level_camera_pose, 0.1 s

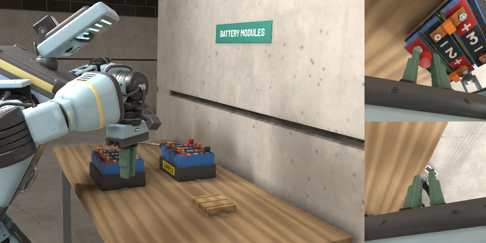R -123 296 967, -1 100 0, -46 0 -89, 13. L -217 348 1573, 0 100 0, -48 0 -88, 21. Base. Camera 495, 0 17 98, 100 -3 0
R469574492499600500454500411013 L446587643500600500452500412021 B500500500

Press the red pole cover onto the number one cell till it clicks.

L446588647500600501453501412000
